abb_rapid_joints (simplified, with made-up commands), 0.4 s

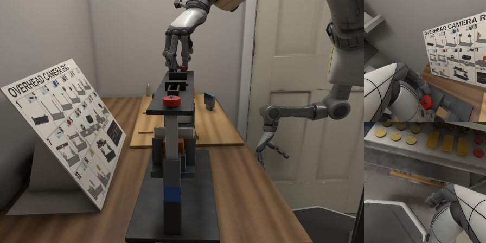R joints 2 14 -33 97 -155 86 -162, 300 -20 556, -62 1 -78, 73 36 -58, 104, tips 9 -10 133, 25 112 135, 7 113 135, -11 113 131. L joints -20 110 22 128 78 -103 129, 431 574 1064, 0 0 -100, 3 -100 0, 31, tips 15 -27 134, 26 -75 135, 7 -74 135, -11 -44 71. Torso joints 672. Base. Camera 7 1220 1177, 51 -79 -33, -84 -54 0
T_ROB_R: MoveAbsJ [2.1,13.6,-33.3,97.1,-154.8,86.3,-162.1], v10, fine, tool0;
T_ROB_R: g_MoveTo 103.7;
T_ROB_R: Set_thumb [8.8,-10.0,133.1];
T_ROB_R: Set_index [24.9,112.3,134.9];
T_ROB_R: Set_middle [6.5,112.7,135.3];
T_ROB_R: Set_ring [-11.4,113.1,131.3];
T_ROB_L: MoveAbsJ [-20.0,109.5,22.3,128.3,78.1,-103.3,128.7], v10, fine, tool0;
T_ROB_L: g_MoveTo 30.6;
T_ROB_L: Set_thumb [14.8,-27.5,134.2];
T_ROB_L: Set_index [25.6,-75.0,135.0];
T_ROB_L: Set_middle [6.8,-73.7,135.1];
T_ROB_L: Set_ring [-10.7,-43.6,70.9];
Set_torso [671.7];
Set_base [0.0,0.0,0.0];

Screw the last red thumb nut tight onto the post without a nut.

T_ROB_R: Set_thumb [8.8,-9.9,133.1];
T_ROB_R: Set_index [24.9,112.2,134.9];
T_ROB_R: Set_ring [-11.4,113.0,131.4];
T_ROB_L: g_MoveTo 21.1;
T_ROB_L: Set_thumb [16.1,-33.8,134.2];
T_ROB_L: Set_index [25.6,-68.3,135.0];
T_ROB_L: Set_middle [6.8,-72.6,135.3];
T_ROB_L: Set_ring [-11.2,-43.7,70.7];
Set_base [0.0,0.1,0.0];
